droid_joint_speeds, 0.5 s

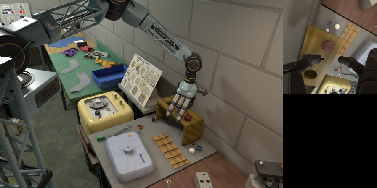R joints 25 74 -49 80 57 55 120, 508 -668 207, -8 3 -100, -89 46 8, 48, tips 0 -37 158, 30 122 159, 0 35 160, -30 125 157. Torso joints 822. Camera -456 -644 878, 83 19 -52, 23 -97 0

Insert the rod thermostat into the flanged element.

[0.06, 0.05, 0.02, -0.15, 0.00, -0.01, 0.01, 0.69, 0.000, 0.000, 0.000, 0.000, 0.000, 0.000, 0.000, 0.000, 0.000, 0.000, 0.000, 0.000, 0.000]
